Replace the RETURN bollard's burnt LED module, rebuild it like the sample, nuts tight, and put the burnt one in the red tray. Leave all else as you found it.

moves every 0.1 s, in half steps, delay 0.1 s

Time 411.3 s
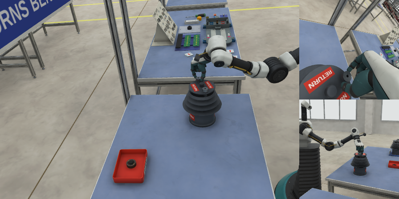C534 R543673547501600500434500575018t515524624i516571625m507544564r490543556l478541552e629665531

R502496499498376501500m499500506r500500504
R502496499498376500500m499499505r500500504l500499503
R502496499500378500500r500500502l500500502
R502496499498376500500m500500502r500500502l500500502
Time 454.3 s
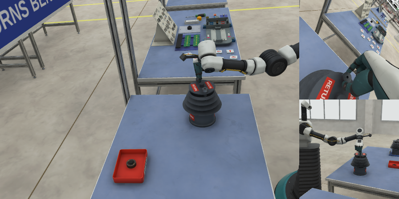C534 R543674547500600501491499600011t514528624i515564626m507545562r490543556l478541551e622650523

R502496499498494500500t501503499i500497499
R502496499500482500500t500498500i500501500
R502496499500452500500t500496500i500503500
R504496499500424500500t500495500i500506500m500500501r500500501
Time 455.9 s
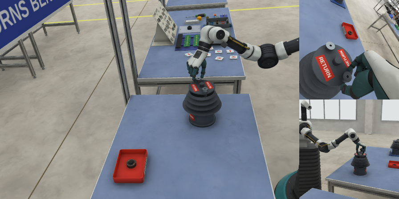C534 R543674547501600501430501429022t515521624i515573626m506544574r490540566l479539560e629658560

hold
hold
R504496501500500500500
hold
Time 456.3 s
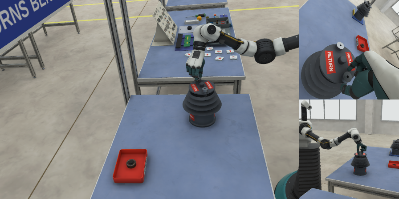C534 R543674547500600500452500412022t515521624i515573626m506544574r490540566l479539560e626652558

hold
hold
hold
Rt500505500i500495500
hold
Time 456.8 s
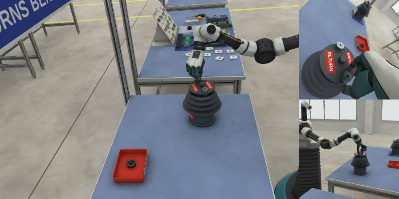C534 R543674547500600500452500412022t515521624i515573626m506544574r490540566l479539560e626652558

Ri500494500
Rt500504500i500494500
Rt500504500i500494500
Rt500504500i500499500
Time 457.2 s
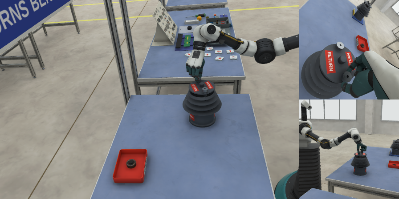C534 R543674547500600500452500412014t515526624i515568626m506543574r490540566l479539560e626652558

Rt500502500i500495499
R504496499t500507498i501490497m500500498r500500499l500500499
Rt501512496i502484495m500500497r500500497l501500497
Rt501513496i503484495m500500497
R504494499500506500500t501514496i503484495m500500497r500500497l501501497
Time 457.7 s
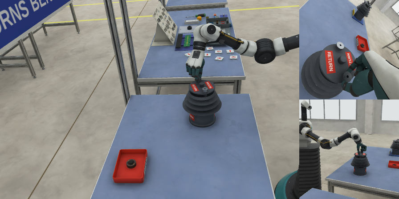C534 R543674547500600500452500412011t515528624i515566625m506544572r490540565l479539558e626652558

R504494499502536500500m500500497r500500497l501500497
R504496499502572500500i502485496m500500497l500500498
R504496499502596500500t501512497i501487497m500500497r500500497l500500498
R504494501500604500500t503507498i500492498m500500497l500500498
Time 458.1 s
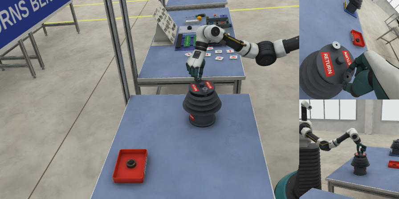C534 R543674547500600500434501425010t513529624i516565625m506544569r490540561l479539555e629658560

R502496499500608500500t505505499i500493498m500500497r500501497l500501498
R502496499500610502500
R502496499500608500500t505506499i500492498m500501499r499501499
R504496501502608500500t506508499i501491498m500501499r499502499l500501499
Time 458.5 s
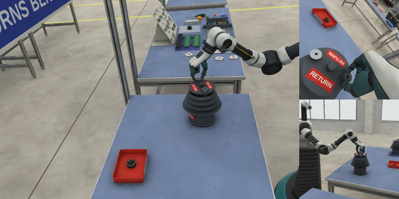C534 R543674546500600500401500487011t512528624i516565625m506544565r491541558l479540553e634668554

R504496501502610499500t506510498i501490497m500501499
R504496499502608499500t507512498i501488497m500500498r500501499l500501499
R502496499500466500500r500501499
Rt509511497m500500499
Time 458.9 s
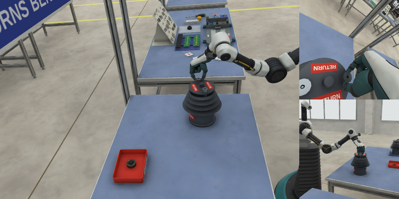C534 R543674546500600499417501555011t511528624i516565625m506545564r490543557l478541552e631668537

Rt506511497
Rt498511497i501489497
R502496499
Rt495512497i502487496
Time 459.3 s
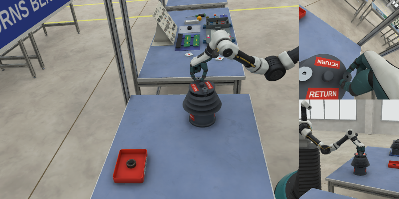C534 R543674547500600499404500526011t521529624i515565626m506545563r490543556l478541551e633670544

Rt495510497i502488497
Rt495512497i502487496
Rt496513496i503485495
hold
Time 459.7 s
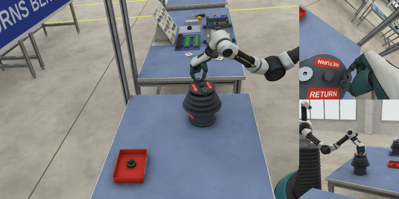C534 R543674546500600499403500526011t519529624i515565626m506545563r490543556l478541551e633670544

Rt496514496i502486496
hold
hold
Rt495513496
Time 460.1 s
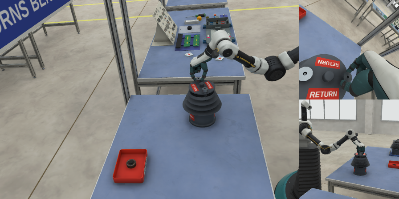C534 R543674546500600499403500526011t519529624i515565625m506545563r490543556l478541551e633670544

hold
hold
hold
R504496501500494500500t496511497i502488497
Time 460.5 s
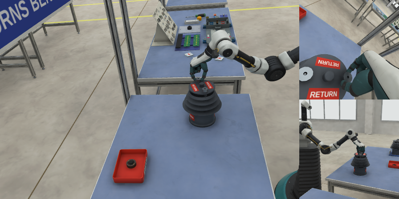C534 R543674546500600499403500526011t518528624i515565625m506545563r490543556l478541551e633670544

R504496501500482500500t499504499i501495499
R503496503500450500500t500499500i500501500
R504496501502416500500t500497500i500503500
R504496501502396500500t499495500i500505500
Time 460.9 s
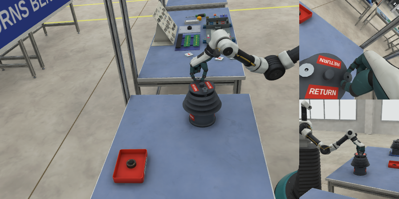C534 R543674546500600499401501513012t519528624i515565626m506545563r490543556l478541551e633669548

R504496499500396502500t498493500i500508500m500500502r500500503l500499503
R503494497498430501500t498495500i500505500m500500506r500498506
R503492497498468501500m500500507r500499504l501497504
R503494495t498499500m500500506r500497504l501499504
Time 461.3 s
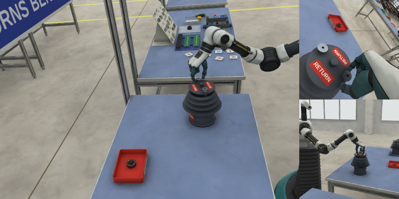C534 R543674547500600500412500453022t517521624i515573626m506545565r490542559l478541554e633664559

Rm500499505r500498504l501499504
Rt499500500m500500502
Rm500500502l500500502
Rm500500502r500501502
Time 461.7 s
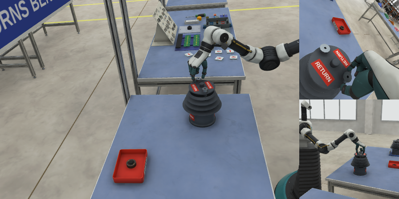C534 R543674547500600500413500450023t515520624i515573626m506544572r490540565l479539558e633663560

R502498500l500500501
hold
R502498499
hold
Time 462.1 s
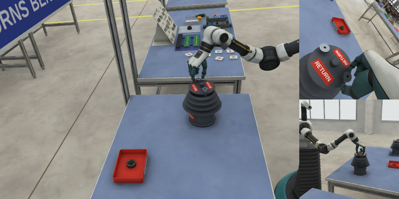C534 R543674547500600500413500450023t515521624i515573626m506544574r490541566l479539559e633663560

hold
Rt500505500i500494500
hold
Rt500505500i500493500
Rt500504500i500493500
Rt500504500i501493500
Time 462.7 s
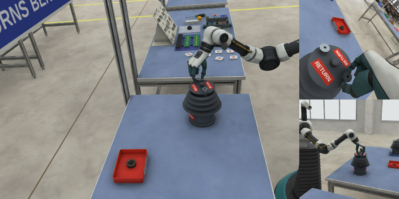C534 R543674547500600500413500450015t515526624i515567626m506544574r490541566l479539559e633663560

Rt500504500i500498499
Rt500505499i501492498
Rt501515496i502482494m500500498r500500497l500501498
Rt502524492i504473490m500500497l501500497
Rt503526490i505471488m500500497r500500497l501501497
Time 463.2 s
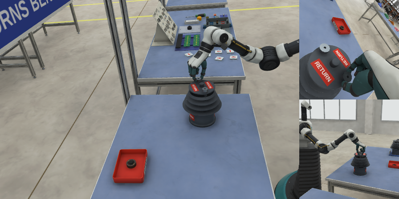C534 R543674547500600500413500450011t515528624i515565626m507544573r490541565l478539558e633663560

R504496501502510500500t503526490i505471488m500500497r500500497l501501498
R504496501502526500500m500500497r500500497l501500498
R502498499500538500500t503525491m500500497r500500497l500500498
R503498497500544500500m500500497r500500497l500500498
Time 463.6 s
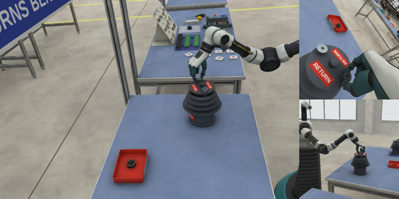C534 R543674547500600500409500460010t514529624i519564626m507544569r490541561l479540555e633665559

R503500497500546500500
R502502499500546500500t507526491m500500497r500501497l500501498
R502502499500546500500t510526491m500500497l500501498
R502500499502546499500
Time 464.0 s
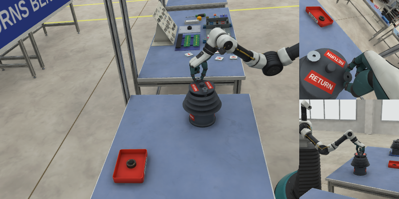C534 R543674547499600499400499493009t510529624i520563626m507544565r490541558l478541552e634669553

R502500499502546499500t512526491m500501498r500501498l500501498
R502500499500546498500
R502500499500546500500t512527490m500501499r499501499
R502500499500546500500
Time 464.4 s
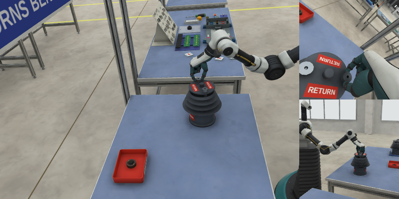C534 R543674547500600499402500520010t512529624i520563626m507545563r490542556l478542551e634670547

R503500497502540499500t512527490r499501500
R503500497500528498500
R501500496500520498500t513527490
R503500497500516500500
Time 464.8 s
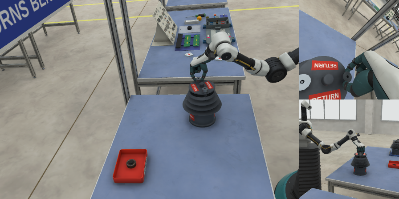C534 R543674547500600500409500542010t513529624i520563626m507545563r490543556l478542551e632669540

R501500496500514500500
R501500496500514500500t513527489
R501500496500516498500
R501502496500516500500
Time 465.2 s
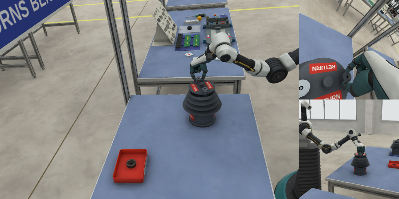C534 R543674547500600500414500551011t515528624i520563626m507545563r489543556l478542551e632669538

R501500494500516500500
R501500494500514500500
R499500494500514498500
R499500494498514500500t512528489i501472488
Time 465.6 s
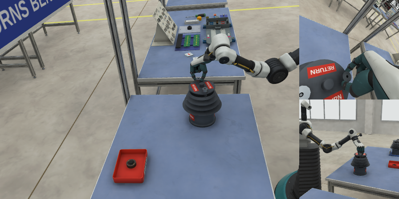C534 R543674547500600500420499560011t516528624i520563626m507545563r489543556l478542551e631668536

R499500494498516500500
R501500496500516500500i502473489
R501500494500516500500t509528490i504476491
R501500494500516500500
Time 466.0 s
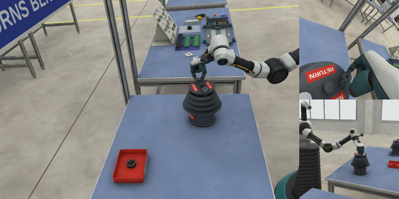C534 R543674547500600500427499568011t519528624i515563625m507545563r489543556l478542551e630667534

R501500494498516500500
R499500496500514500500t507527490i505474490
R502496499500496500500
hold
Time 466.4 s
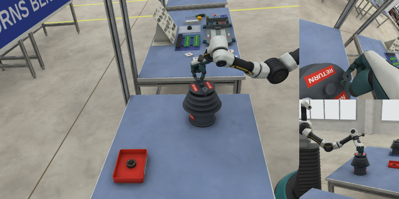C534 R543674547500600500433499575011t519528624i516564626m507545563r489543556l478542551e630666532

R500498498t506527490i503472489
R499498496500498500500
Rt503527490i503474489
hold
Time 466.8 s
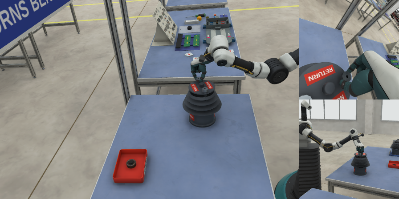C534 R543674547500600501430499571010t521528624i515563626m507545563r489543556l478542551e630666532

hold
R501496496t501527490i499472487
Rt500527490i497471486
hold
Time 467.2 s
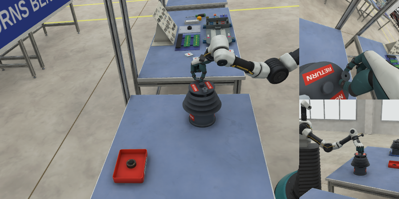C534 R543674548500600501430499571011t523528624i520563626m507545563r489543556l478542551e630667533

Ri502473489
hold
hold
Rt502515496i502485495
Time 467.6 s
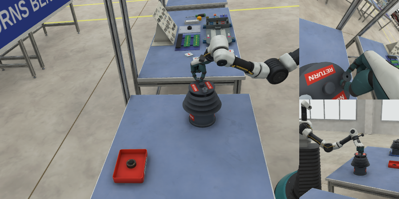C534 R543674547500600500429499571010t521529624i515563626m507545563r489543556l478542551e630667533

Rt500501500i501498500
Rt500498500i501502500
Rt500496500i501504500
Rt499492499i500510499m500500502r500499502l500499501
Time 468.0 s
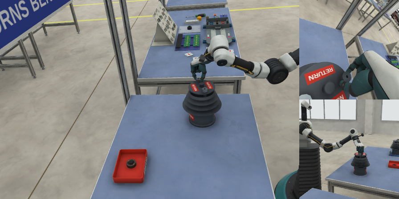C534 R543674547500600500430499571014t521526625i516565626m507545563r489543556l478542551e630667533

Rt496492499m500499506r500500504l500498504
Rt496496500i499505500r500499504l501497504
Rt496500500i499501500m500500506r500498506l501499505
Rm500500505
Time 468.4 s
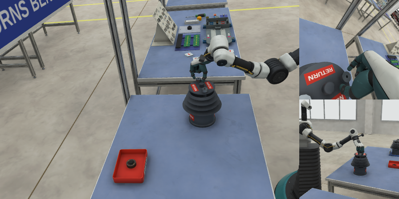C534 R543674547500600501430499571025t517519624i515574626m507544568r490542560l478539554e630667533

Rm500499505r500499505l500500502
Rr500500502l500500502
Rr500500502
Rl501500502
R502494499
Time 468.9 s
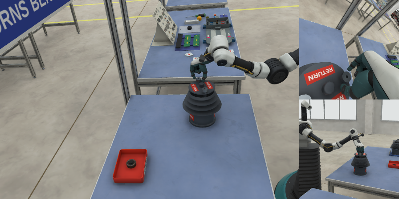C534 R543674547500600501430499571023t516520624i515573625m507543574r490540566l478539558e630667533

R502476499
R503454497500494500500
R508434494500472500500
R515430489500446500500
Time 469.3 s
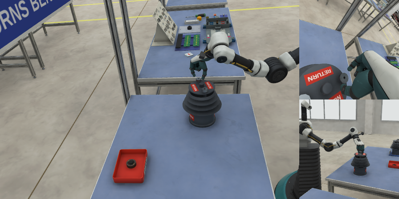C534 R543668547500600500425500566023t516520624i515573625m507543574r490540566l479539559e629664533

R529434480500428500500
R544446471498424500500
R554464463498426500500
R555480459500432500500
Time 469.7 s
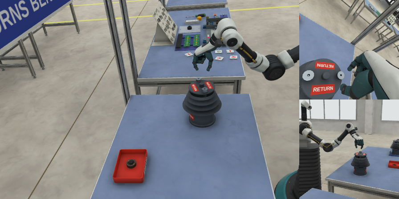C534 R549658543500600500404500529023t516520624i515573625m507543574r490540566l479539559e629665538

R547490464500444500500
R537494472499456498500
R522496485499474498500
R510498492
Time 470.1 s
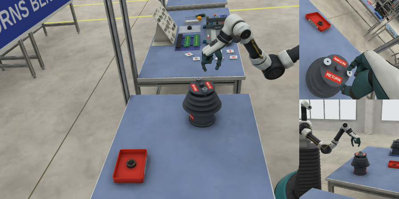C534 R557656537500600500400500492023t516520624i515573625m507543574r490540566l479539559e632668546

hold
hold
hold
hold
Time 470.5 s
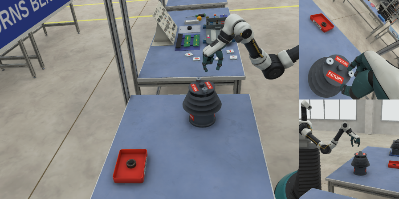C534 R558656536500600500400500492023t516520624i515573625m507543574r490540566l479539559e632668547

hold
hold
hold
hold
